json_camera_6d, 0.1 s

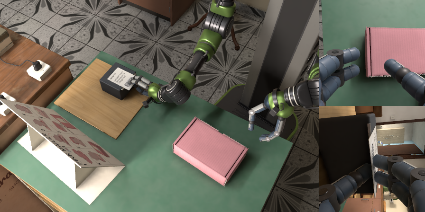R -109 -97 1397, -83 -39 40, -11 -59 -80, 0, tips 0 -6 146, 12 9 147, -12 9 147. L 317 82 1070, -42 76 50, -72 -61 33, 30, tips 0 24 145, 12 -23 147, -12 -22 146. Base. Camera 1989, -4 -55 -83
{"right": {"position": [-0.109, -0.097, 1.397], "rotation": [-0.543, 0.713, -0.444, -0.113, -0.586, -0.803], "gripper": 0.000, "thumb": [0.000, -0.006, 0.146], "index": [0.012, 0.009, 0.147], "middle": [-0.012, 0.009, 0.147]}, "left": {"position": [0.317, 0.082, 1.070], "rotation": [-0.557, 0.214, -0.802, -0.716, -0.613, 0.334], "gripper": 0.030, "thumb": [0.000, 0.024, 0.145], "index": [0.012, -0.023, 0.147], "middle": [-0.012, -0.022, 0.146]}, "base": [0.000, 0.000, 0.000]}

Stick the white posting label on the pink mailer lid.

{"right": {"position": [-0.109, -0.096, 1.398], "rotation": [-0.543, 0.713, -0.444, -0.113, -0.586, -0.802], "gripper": 0.000, "thumb": [0.000, 0.005, 0.140], "index": [0.012, 0.000, 0.143], "middle": [-0.012, 0.001, 0.143]}, "left": {"position": [0.317, 0.082, 1.070], "rotation": [-0.557, 0.214, -0.802, -0.716, -0.613, 0.333], "gripper": 0.030, "thumb": [0.000, 0.024, 0.145], "index": [0.012, -0.023, 0.147], "middle": [-0.012, -0.023, 0.146]}, "base": [0.000, 0.000, 0.000]}
